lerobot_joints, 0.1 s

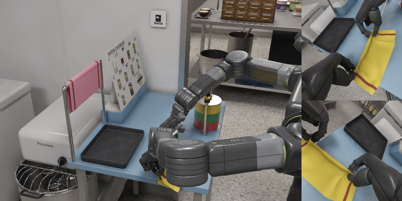R joints 93 16 -105 87 -107 60 -123, 499 17 862, -26 -6 -96, 90 36 -26, 0, tips 16 42 123, 23 55 125, 7 56 124, -10 43 56, -22 42 51. L joints 104 52 -120 107 83 -41 40, 460 184 862, -27 -11 -96, -90 38 21, 0, tips 16 -44 122, 23 -57 125, 6 -54 124, -10 -43 56, -22 -42 51. Torso joints 278. Base. Camera 15 1025 1642, 45 -77 -45, -87 -50 0
{"right_j1.pos": 93.3, "right_j2.pos": 16.1, "right_j3.pos": -104.7, "right_j4.pos": 87.4, "right_j5.pos": -106.5, "right_j6.pos": 60.4, "right_j7.pos": -122.7, "right_grip.pos": 0, "right_thumb_x.pos": 16.3, "right_thumb_y.pos": 41.7, "right_thumb_z.pos": 123.0, "right_index_x.pos": 23.4, "right_index_y.pos": 55.4, "right_index_z.pos": 125.1, "right_middle_x.pos": 6.8, "right_middle_y.pos": 55.8, "right_middle_z.pos": 124.2, "right_ring_x.pos": -10.4, "right_ring_y.pos": 43.0, "right_ring_z.pos": 55.6, "right_little_x.pos": -22.1, "right_little_y.pos": 42.0, "right_little_z.pos": 51.0, "left_j1.pos": 103.6, "left_j2.pos": 51.6, "left_j3.pos": -120.4, "left_j4.pos": 107.0, "left_j5.pos": 82.9, "left_j6.pos": -40.7, "left_j7.pos": 40.1, "left_grip.pos": 0, "left_thumb_x.pos": 16.1, "left_thumb_y.pos": -44.4, "left_thumb_z.pos": 122.0, "left_index_x.pos": 23.0, "left_index_y.pos": -56.6, "left_index_z.pos": 125.0, "left_middle_x.pos": 5.6, "left_middle_y.pos": -54.1, "left_middle_z.pos": 123.6, "left_ring_x.pos": -9.8, "left_ring_y.pos": -42.7, "left_ring_z.pos": 56.2, "left_little_x.pos": -22.2, "left_little_y.pos": -42.3, "left_little_z.pos": 51.3, "t1.pos": 278.1, "forward.pos": 0.0, "left.pos": 0.0, "turn_left.pos": 0.0}

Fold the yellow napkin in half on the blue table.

{"right_j1.pos": 92.4, "right_j2.pos": 14.5, "right_j3.pos": -104.3, "right_j4.pos": 83.0, "right_j5.pos": -104.0, "right_j6.pos": 60.7, "right_j7.pos": -126.3, "right_grip.pos": 0, "right_thumb_x.pos": 17.1, "right_thumb_y.pos": 54.0, "right_thumb_z.pos": 118.2, "right_index_x.pos": 21.8, "right_index_y.pos": 48.0, "right_index_z.pos": 122.3, "right_middle_x.pos": 6.0, "right_middle_y.pos": 50.3, "right_middle_z.pos": 121.7, "right_ring_x.pos": -10.2, "right_ring_y.pos": 42.9, "right_ring_z.pos": 55.6, "right_little_x.pos": -21.7, "right_little_y.pos": 42.0, "right_little_z.pos": 51.0, "left_j1.pos": 102.3, "left_j2.pos": 50.5, "left_j3.pos": -119.7, "left_j4.pos": 103.6, "left_j5.pos": 87.1, "left_j6.pos": -40.8, "left_j7.pos": 36.0, "left_grip.pos": 0, "left_thumb_x.pos": 16.5, "left_thumb_y.pos": -53.7, "left_thumb_z.pos": 118.3, "left_index_x.pos": 21.8, "left_index_y.pos": -50.3, "left_index_z.pos": 122.5, "left_middle_x.pos": 5.5, "left_middle_y.pos": -50.8, "left_middle_z.pos": 121.7, "left_ring_x.pos": -9.9, "left_ring_y.pos": -42.9, "left_ring_z.pos": 56.0, "left_little_x.pos": -21.8, "left_little_y.pos": -42.1, "left_little_z.pos": 51.5, "t1.pos": 278.1, "forward.pos": 0.0, "left.pos": 0.0, "turn_left.pos": 0.0}
